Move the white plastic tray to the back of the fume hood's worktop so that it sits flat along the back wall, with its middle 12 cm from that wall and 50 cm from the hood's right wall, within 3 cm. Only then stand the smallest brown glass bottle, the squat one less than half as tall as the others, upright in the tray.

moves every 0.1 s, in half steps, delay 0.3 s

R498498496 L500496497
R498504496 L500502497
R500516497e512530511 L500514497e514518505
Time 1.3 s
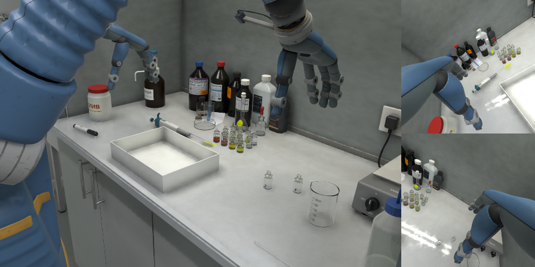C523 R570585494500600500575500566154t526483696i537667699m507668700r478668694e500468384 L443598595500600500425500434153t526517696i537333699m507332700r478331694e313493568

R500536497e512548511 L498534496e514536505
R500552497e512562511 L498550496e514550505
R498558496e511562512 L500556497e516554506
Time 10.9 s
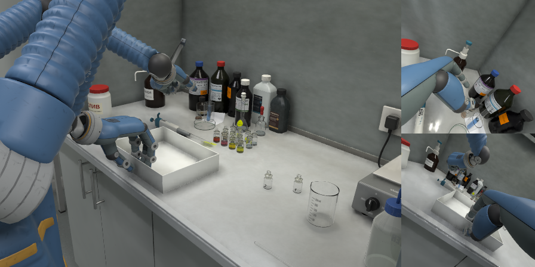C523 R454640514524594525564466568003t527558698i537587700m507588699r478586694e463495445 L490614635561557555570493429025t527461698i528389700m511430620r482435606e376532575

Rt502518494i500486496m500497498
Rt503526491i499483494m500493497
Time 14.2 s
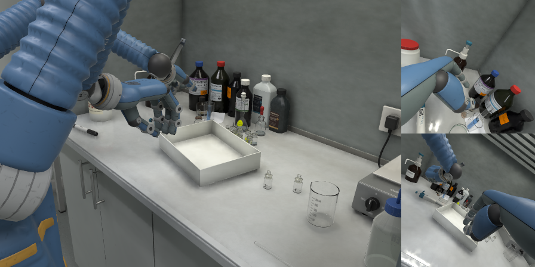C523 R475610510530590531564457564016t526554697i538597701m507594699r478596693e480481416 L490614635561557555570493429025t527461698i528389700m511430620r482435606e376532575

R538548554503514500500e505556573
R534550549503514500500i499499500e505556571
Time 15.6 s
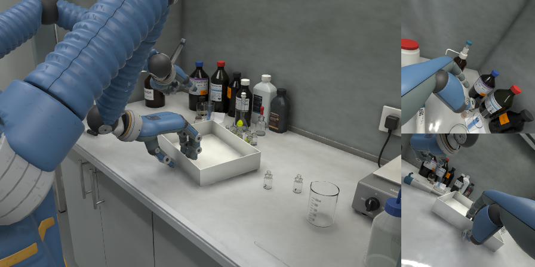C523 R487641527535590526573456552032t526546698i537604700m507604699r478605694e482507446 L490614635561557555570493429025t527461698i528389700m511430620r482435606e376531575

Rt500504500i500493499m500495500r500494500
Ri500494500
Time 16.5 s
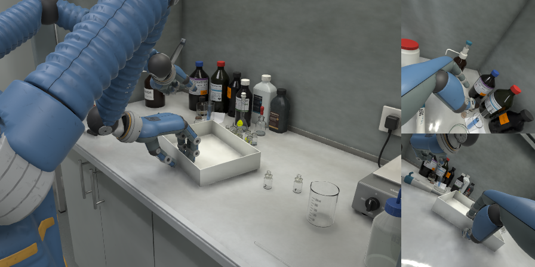C523 R487641527535590526573457552015t527552698i537593700m507593700r478592694e482506446 L490614635561557555570493429025t527461698i528389700m511430620r482435606e376531575

Rt499504500i500495500m500495500
Rt499504500i500495500m500495500
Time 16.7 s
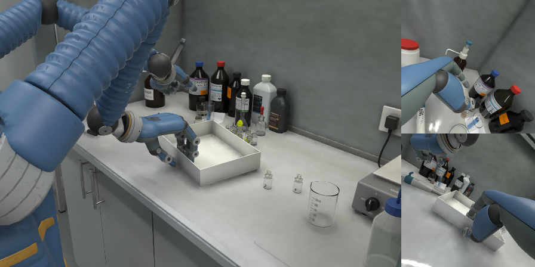C523 R487641527535590526573457552011t527554698i537591700m507591700r478589694e482506446 L490614635561557555570493429025t527461698i528389700m511430620r482435606e376531575

Rt499500500i500499500m500499500
Rt501510497i499494497m500498498r500497500
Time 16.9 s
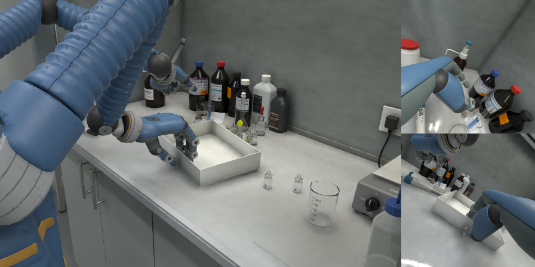C523 R487641527535590526573457552004t527557698i537587700m507587700r478585694e482506446 L490614635561557555570493429025t527461698i528389700m511430620r482435606e376531575

Rt502520493i499488495m500496497
Rt503526491i499485494m500494497
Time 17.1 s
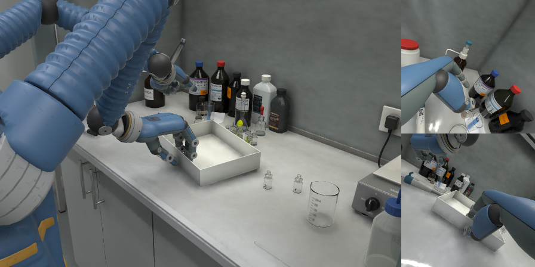C523 R487641527535590526573457552003t526557698i537587701m507585700r478585694e482506446 L490614635561557555570493429025t527461698i528389700m511430620r482435606e376531575

Ri499485494r501495498
R500496497t503525491i499484494m501494498
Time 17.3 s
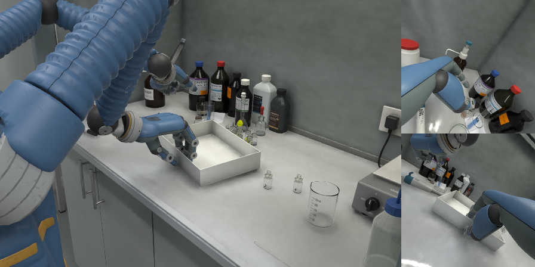C523 R487641527535590526574457552000t527559697i537586700m507584699r478583694e482507446 L490614635561557555570493429025t527461698i528389700m511430620r482435606e376531575

hold
R498488496
R497474495r500496498
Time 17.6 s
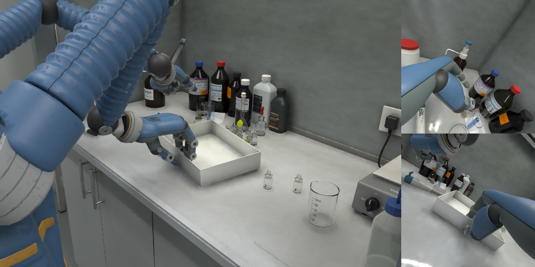C523 R487642527534590526574457552000t527560697i537585700m508583699r478581694e482507446 L490614635561557555570493429025t527461698i528389700m511430620r482435606e376531575

R494452492
R492434491
R492418488
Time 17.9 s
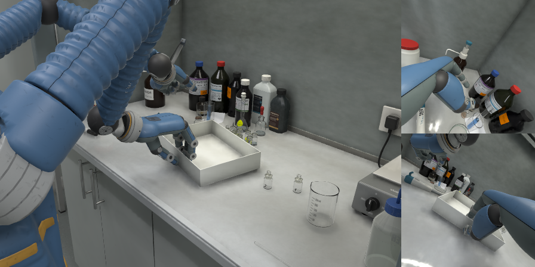C523 R487641527534590526574457552000t527560697i537586700m508583699r478581694e482505445 L490614635561557555570493429025t527461698i528389700m511430620r482435606e376531575

R495412485
R506412478503498497500
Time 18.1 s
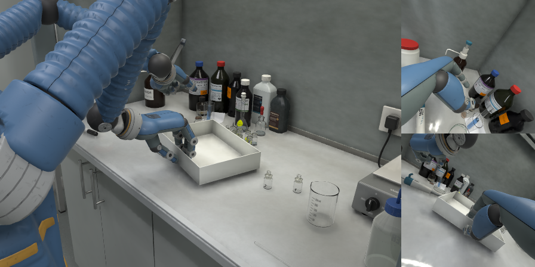C523 R487635527534590526574457552000t527560697i537586700m508583699r478581694e481501442 L490614635561557555570493429025t527461698i528389700m511430620r482435606e376531575

R518416470503496497500
R533426462501494498500e529462422
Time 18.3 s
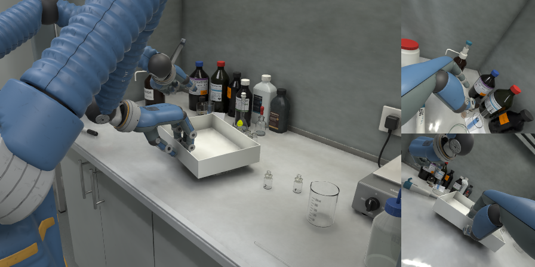C523 R486629526534590526574457552000t527560697i537586700m508583699r478581694e481496436 L490614635561557555570493429025t527461698i528389700m511430620r482435606e376531575

R543436460500494497500e537470421
R543452463500494497500e534480434
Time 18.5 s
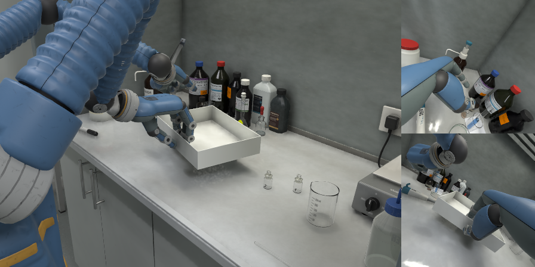C523 R486622524534590526573457553000t527560697i537586700m508583699r478581694e481490430 L490614635561557555570493429025t527461698i528389700m511430620r482435606e376531575

R534466471
R521478482503498497500
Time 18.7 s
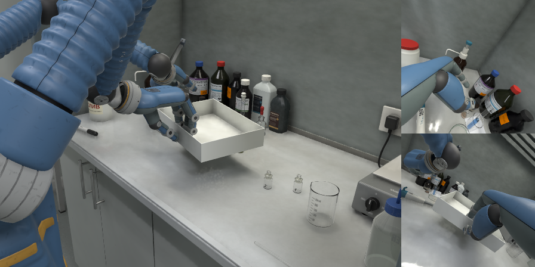C523 R491614520533590527572457555000t527560697i537586700m508583699r478581694e484487421 L490614635561557555570493429025t527461698i528389700m511430620r482435606e376531575

hold
hold
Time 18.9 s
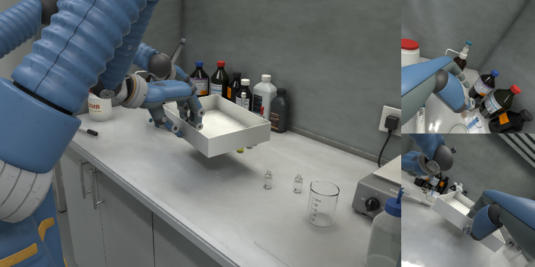C523 R494612518533590527571457556000t527560697i537586700m508583699r478581694e487485415 L490614635561557555570493429025t527461698i528389700m511430620r482435606e376531575

R498494496
hold
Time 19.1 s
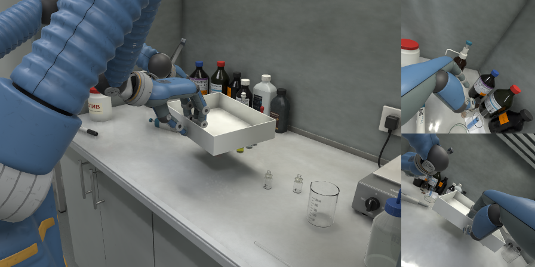C523 R495610516533590528571457557000t527560697i537586700m508583699r478581694e488484413 L490614635561557555570493429025t527461698i528389700m511430620r482435606e376531575

R498494496501500496500
hold
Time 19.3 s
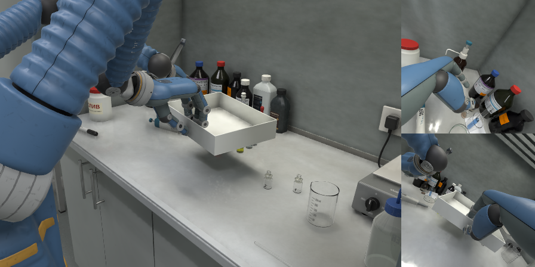C523 R496610516533590528570457556000t527560697i537586700m508583699r478581694e487484413 L490614635561557555570493429025t527461698i528389700m511430620r482435606e376531575

R504496495 Lt499496500i500504500
R522498493
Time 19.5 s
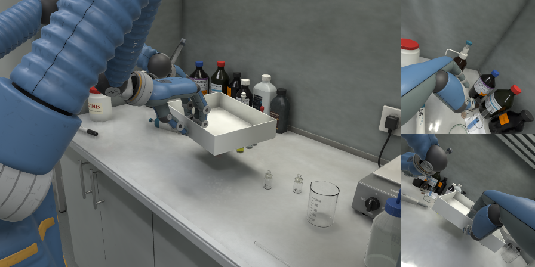C523 R495610516533590528570457556000t527560697i537586700m508583699r478581694e487484413 L490614635561557555570493429025t527461698i528389700m511430620r482435606e376531575

R546500487501496498500 Lt500496500i500504500
R578502481501494498500 Lt500501500i500499500
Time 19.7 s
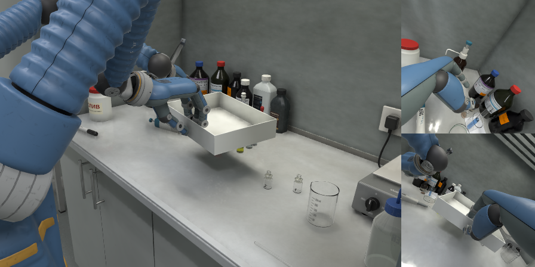C523 R495610516534590527570456557000t527560697i537586700m508583699r478581694e487484414 L490614635561557555570493429025t527460698i528389700m511430620r482435606e376531575

R602504472501492498500 Lt501495499i501506499m500500498r500500498
R618506468501492498500e583532424 Lt500498500i500503500m500500501r500500501
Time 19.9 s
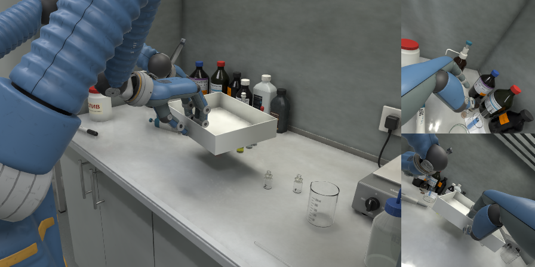C523 R498610516534590527570456557000t527560697i537586700m508583699r478581694e489484412 L490614635561557555570493429020t526457698i528392700m511430619r482435606e376531575

R624506468500490497500e584538417 Lt500495499i500505499m500500499r500500499
R627506468500490497500 Lt501488497i502512497m500500495r500500496
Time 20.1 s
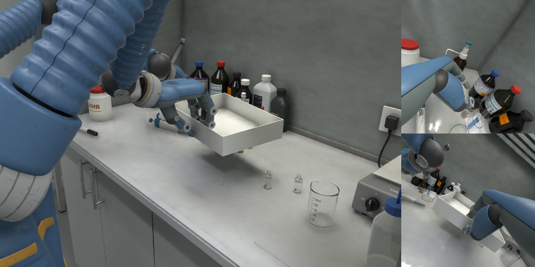C523 R508611514533590528568457559000t527560697i537586700m508583699r478581694e495485406 L490614635561557555570493429019t526456697i528393699m511430619r482435606e376531575

R628508469500492497500 L500498500t500500501i500501500m500500501r499500500
R627510476501492498500 L508508507t500497500i500504500m500500499r500500498
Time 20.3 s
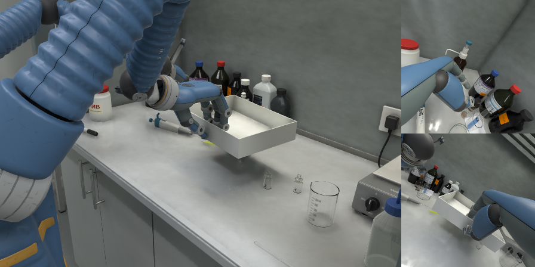C523 R516612512532590528567457561000t527560697i537586700m508583699r478581694e502488397 L490614635561557555570493429015t527454697i528396699m511430619r482436606e376531575

R628514487501494498500e562552451 L517522517t500504501i499496501m500500503r500500502
R628520503501494496500e559558475 L529536525t500505501i499495501m500500502r500500502
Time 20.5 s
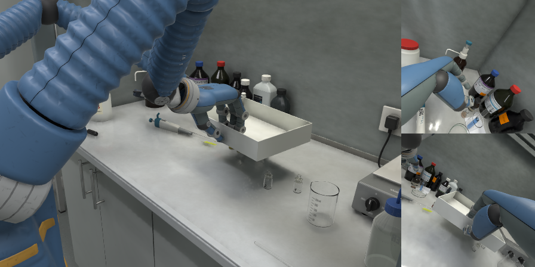C523 R530614509530591528564458564000t527560697i537586700m508583699r478581694e507491389 L490614635561557555570493429005t527448696i530403698m511430616r481436603e376532575

R625526519501496496500e554562502 L535542533r500500503
R613530538e549564529 L536542532
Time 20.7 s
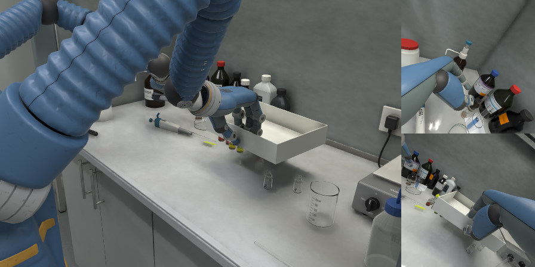C523 R542615508529591529563459567000t527560697i537586700m508583699r478581694e512494383 L492616636561557555570493429007t527449697i529401699m511430617r481435604e377533575

R605534553504500495500e544570550 L532536531
R596536566e540574567 L527530527
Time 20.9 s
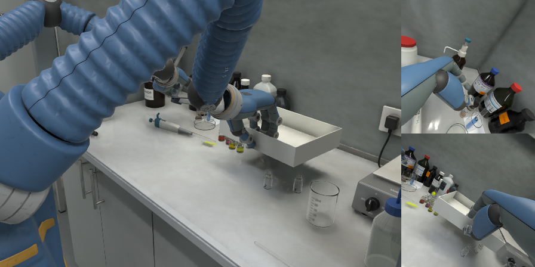C523 R554618509528592528561460568000t527560697i537586700m508583699r478581694e516499382 L495620639561557555571493429014t527454698i528397699m511430619r481436606e381536575

R590540571e536580574 L524522524
R581544571e535586576 L523518520
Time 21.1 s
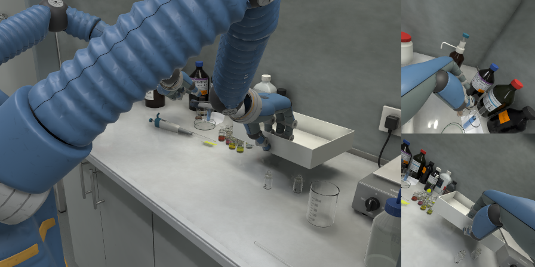C523 R564622514528592528561461569000t527560697i537586700m508583699r478581694e520503385 L499625642560558555571493430015t527455698i528396700m511430620r481435607e385540575

R569548564e534590570 L520516517
R548554545e535590554 L519514514
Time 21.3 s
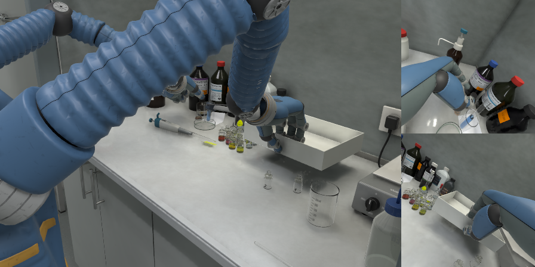C523 R571625518527592528561461569000t527560697i537586700m508583699r478581694e522508392 L501627644561557555571493430016t527455698i528396700m511430620r481435607e387543574

R530554526e535584536 L515510513
R512550511e531576522 L508504507
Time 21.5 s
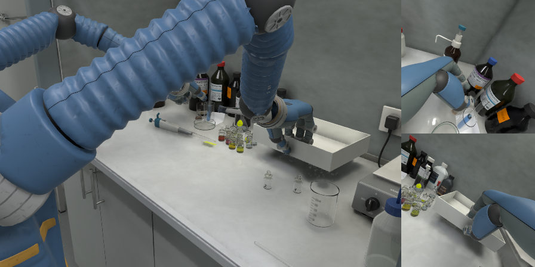C523 R578630525527592528561461569000t527560697i537586700m508583699r478581694e524514398 L503629646561557555571493430016t527455698i528396700m511430620r481435607e389545573

R505538504e526564515 L500500500
R499522502e518548513
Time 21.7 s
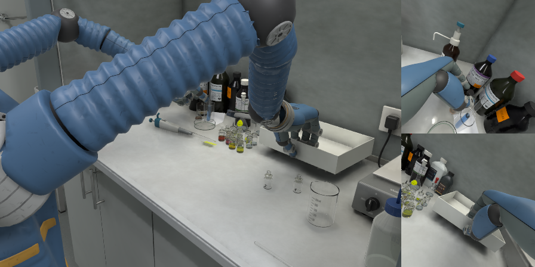C523 R583635529528592528561461569000t527560697i537586700m508583699r478581694e526519401 L505631648561557555571493429016t527455698i528396700m511430620r481435607e391546573

Re512534511
hold
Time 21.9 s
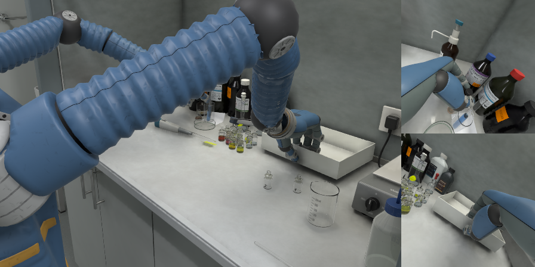C523 R584641530529591528561460568000t527560697i537586700m508583699r478581694e528524402 L506632649561557555571493429016t527455698i528396700m511430620r481435607e392547573

hold
hold
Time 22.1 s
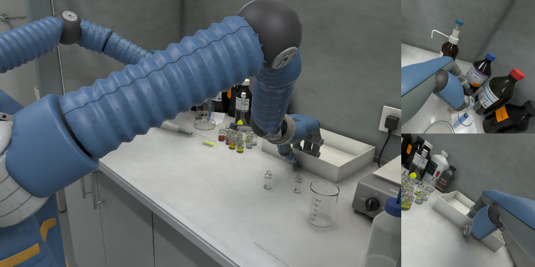C523 R584642530529591529561459568000t527560697i537586700m508583699r478581694e529525402 L506631649561557555570493429016t527455698i528396700m511430620r481435607e391547573

R498500499500500500500t501518494i500488496m500496498r500498499 Lt500494500i500504500
Rt500505499i500496499m500499500r500499500
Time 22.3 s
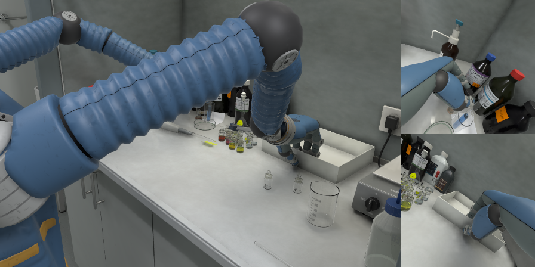C523 R584642530529591530561459568000t527560697i537586700m508583699r478581694e529526402 L505631649561557555570493429016t527455698i528396700m511430620r481435607e391547573

Rt500499500i500501500m500501500r500501500 Lt500495500
Rt500498500i499502500m500502500r500502500 L498496499t499500500i500501500
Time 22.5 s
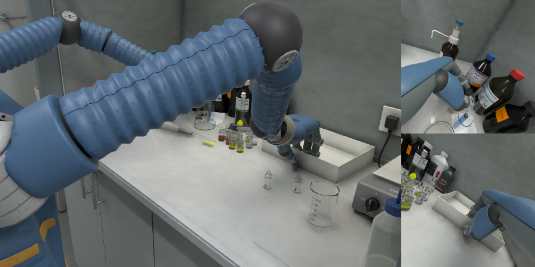C523 R584642530529591529561459568000t527560697i537586700m508583699r478581694e529526402 L506631649561557555570493429014t527453698i528397700m511430620r481435607e392547573

Rt500497500i500503500m500503500r500504500 Lt501491497i502510497m500500497r500500497
Rt500496500i500505500m500505500r500505500 Lt502481494i503519494m500501495r500500495
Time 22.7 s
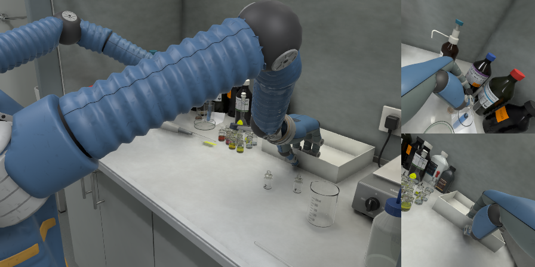C523 R584642531528591529561459568000t527559697i537587700m508583699r478581694e528525402 L506631649561557555570493429009t527450698i528399700m511430619r481435607e392547573

Rt500486500i500515499m500515500r501514499 Lt502476492i504524492m500501495r500500495
Rt500483501i500515500m500515500r500522501 Lm500500495r500500495
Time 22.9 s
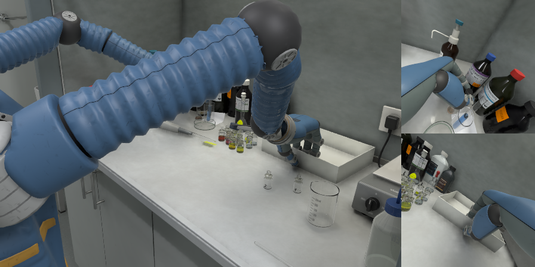C523 R584642531529591529561459568003t527558697i536589700m507585699r478583694e529526402 L506631649561557555570493429009t527449698i528399700m511430619r481435606e392547573

Rt499483501i500510500m500513501r500516500 Lt503477493i504524492m500500495r500500495
Rt499485501 Lm500500495r500499495
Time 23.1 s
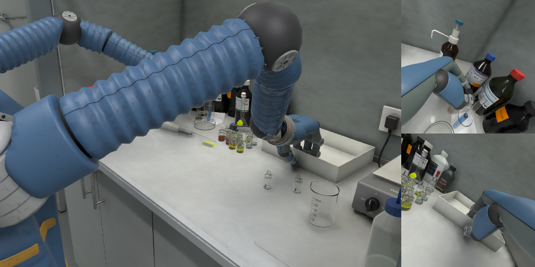C523 R584643531529591529561459568013t527554697i537595700m507592699r478589693e529526402 L506632649561557555570493429004t526447697i529401699m511431615r481435602e392547573

Rt499487501 Lm500500495r500499496
Rt499488501 Lm500500495r500499496
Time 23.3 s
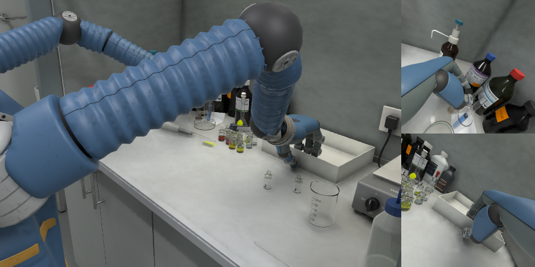C523 R585642531529591530561458568030t527547697i537604700m507602699r478604694e529526402 L506631649561557555570493429004t525446697i529401699m511431612r481435599e392547573

R497500495t499488502 Lt504478493i503523492m500500495r500499496
R497482495
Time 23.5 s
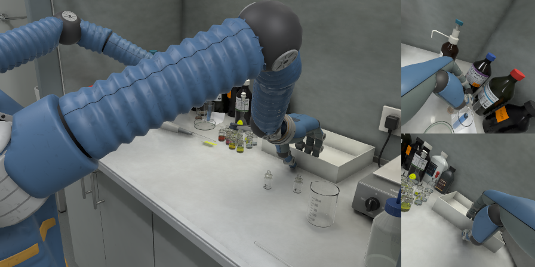C523 R585642531529591530561458568034t527544696i537605700m507604700r478605694e529525402 L506631649561557555570493429004t525446697i530401699m511431609r481435596e392547573

R497454492 L497492497t504479494i503522493m500499497r500498498
R498418490t500494502e478454494 L492476493
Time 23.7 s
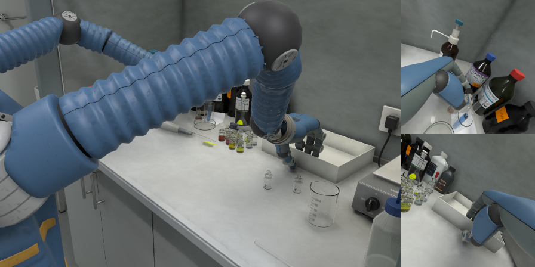C523 R585642531529591530561458568036t527543696i537605700m507605700r478605694e528525402 L506631649561557555570493429004t525446697i529401699m511431606r481434594e392547573

R502388483t501506500 L486458488m500498498r500498498
R513378467500500500500t501511500 L482438484
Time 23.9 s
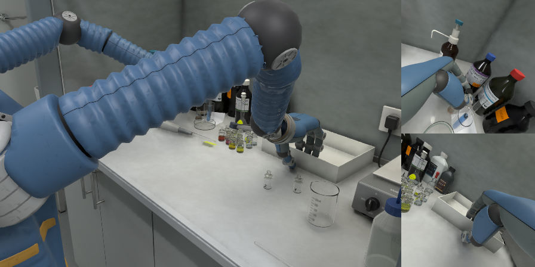C523 R584640530529591529561459568043t526536698i537605700m507605700r478605694e528523401 L506632649561557555570493429004t526446697i529401699m511431604r481433592e391547573

R525380450t500510499 L479430479t504481494i503521493
R534386437502500501500 L473420473
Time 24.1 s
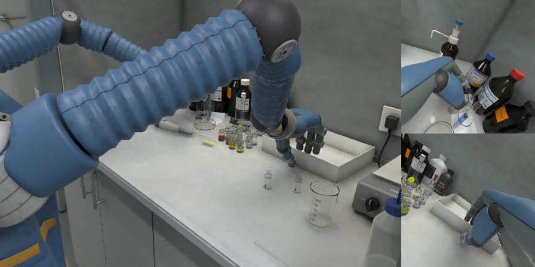C523 R585633530529591530561458568046t526533699i537605700m507605700r478605694e525517398 L505630649561557555570493429005t526446697i529401699m511430602r481432591e390545573

R537388437503500500500t500503500 L468416464t504482495i503520494
R537390437503502500500 L460414457
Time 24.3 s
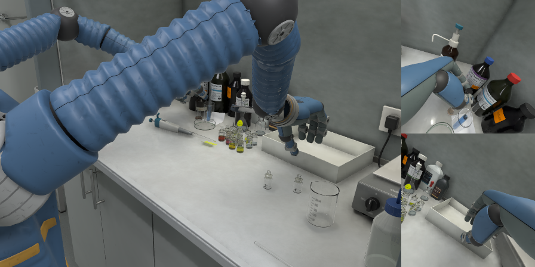C523 R586622527529591530561458568038t527541699i537605700m507605700r478605694e522509394 L504624647561557555570493429005t526446697i529401699m511428601r481431590e388541573

R533398441t500501500 L456420456
R524420452500502500500e473464482 L464436463
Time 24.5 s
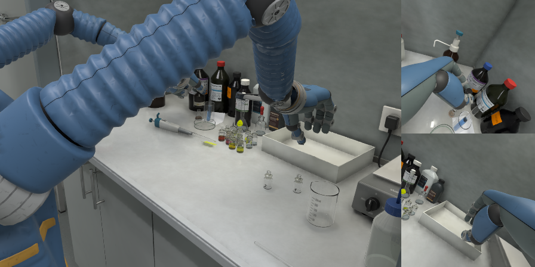C523 R589611521529591531561458567035t526544698i537605700m507605700r478605694e519503387 L501617645561557555570493429006t526446697i529401699m511428601r481431590e384536573

R516442466e483480493 L473456473
R509470484e493494508 L488478487t503483495i503519494
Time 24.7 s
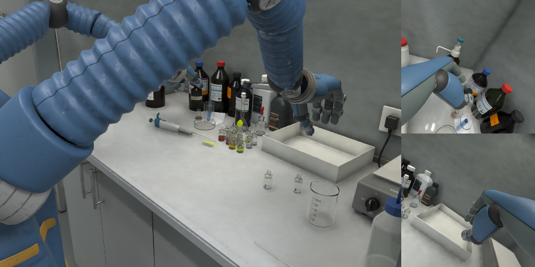C523 R592602515529590532561457567034t526545698i537605700m507605700r478605694e515497382 L498610641561557555570493429006t527446697i529401699m511428601r481431590e379530573

Re497500519
Re501504523 Li503518494
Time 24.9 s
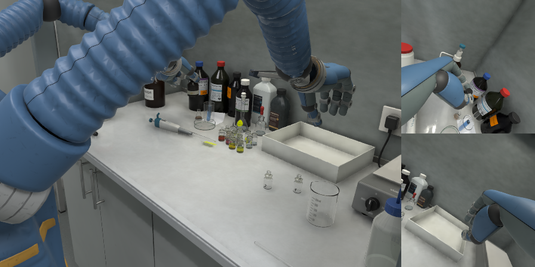C523 R594594511529590532561457566034t526545698i537605700m507605700r478605694e513494379 L494604637561557555570493429006t527446697i529401699m511428601r481431590e376527573

Re504506520
R495494496501500498500e504508517 Lt503484495
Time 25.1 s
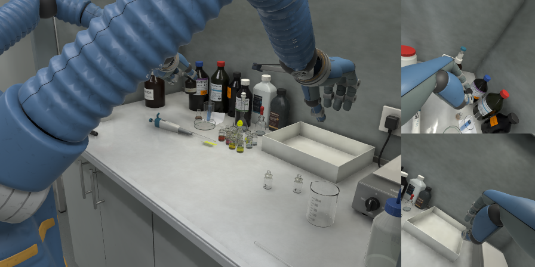C523 R595592510529590532561457567034t526545698i537605700m507605700r478605694e513494379 L493603636561557555570493429006t527446697i529401699m511428601r481431590e376526573

hold
L497494497t503483495i503519494
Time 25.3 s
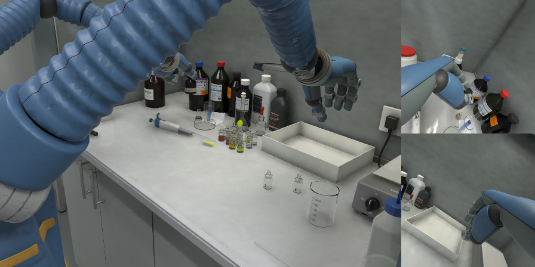C523 R596593510529590532561457566034t526545698i537605700m507605700r478605694e512494379 L493603637561557555570493429006t527446697i529401699m511428601r481431590e376526573

R498498499
Lt503481494i503519494
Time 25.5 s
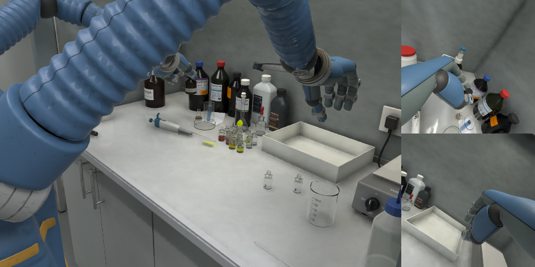C523 R595592510530590532561456566034t526545698i537605700m507605700r478605694e512493379 L493603636561557555570493429006t527447697i529401699m511428601r481431590e376526573

hold
L496498499
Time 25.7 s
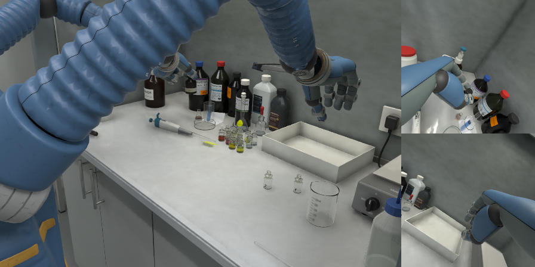C523 R595592510530590532561456566034t526545698i537605700m507605700r478605694e512494379 L493603636561557555570493429006t527447697i529401699m511428601r481431590e376526573

R496498499
hold
